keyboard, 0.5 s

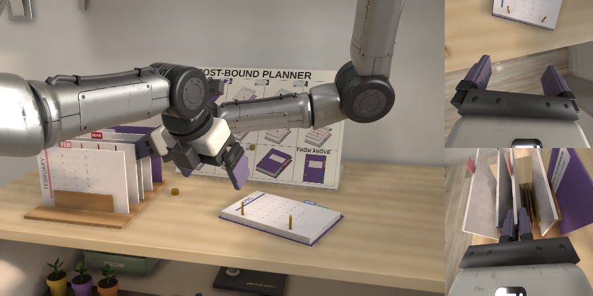R -195 302 976, -89 41 22, 24 0 97, 7. L -17 258 716, 30 85 44, 82 0 -57, 94. Base. Camera 1184, 0 29 96, 100 1 0

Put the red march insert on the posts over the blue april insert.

R> d3 r8 s2 x7
